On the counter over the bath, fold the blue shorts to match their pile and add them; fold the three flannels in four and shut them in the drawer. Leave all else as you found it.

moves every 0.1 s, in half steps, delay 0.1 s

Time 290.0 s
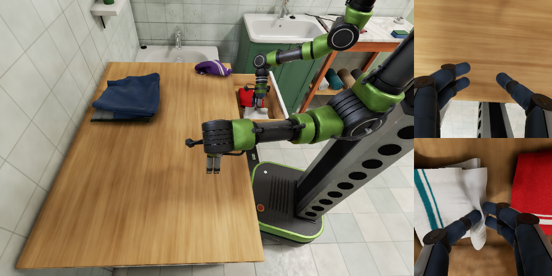C552 R574699464500600493497507600001t500489645i512508646m488508647e634592453 L510654346500600500499500600036t500527646i512474647m488474647e595591343

R499508516
R500506510
hold
hold
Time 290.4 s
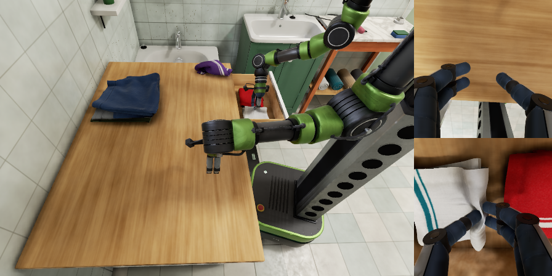C552 R574701467500600493498507600001t500489645i512508646m488508647e631592455 L510654346500600500499500600036t500527646i512474647m488474647e595591343

R502498500
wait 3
R501502506
R500504512
R500506520
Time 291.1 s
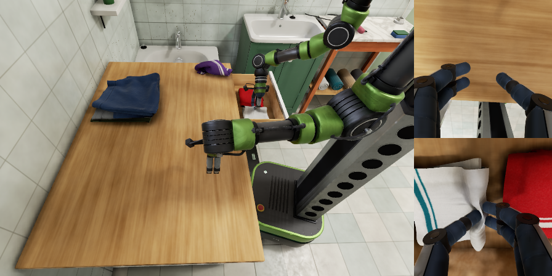C552 R574701468500600493498507600001t500489645i512508646m488508647e631592455 L510654346500600500499500600036t500527646i512474647m488474647e595591343

R500508522502500500500
R502508523
R500506520
R501502514502498500500
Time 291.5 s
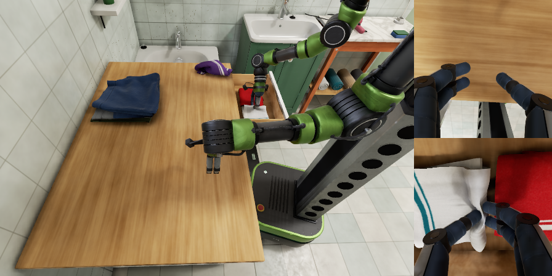C552 R574703471500600494498506600001t500489645i512508646m488508647e629591457 L510654346500600500499500600036t500527646i512474647m488474647e595591343

R501500506
hold
hold
hold
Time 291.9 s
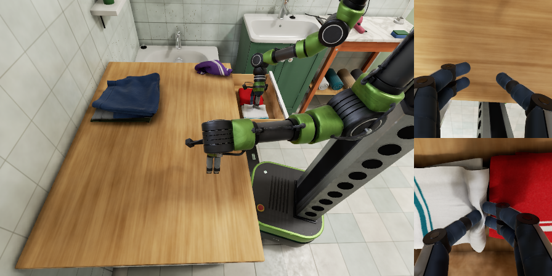C552 R574703473500600495497505600001t500489645i512508646m488508647e628591458 L510654346500600500499500600036t500527646i512474647m488474647e595591343

hold
hold
R500500498
hold
hold
R502500500
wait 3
Rt500522488i500483492
R502496500t500514493i500490495m500490495
Rt500499498i500503499m500503498
R502494502t500491500i500511500m500511500
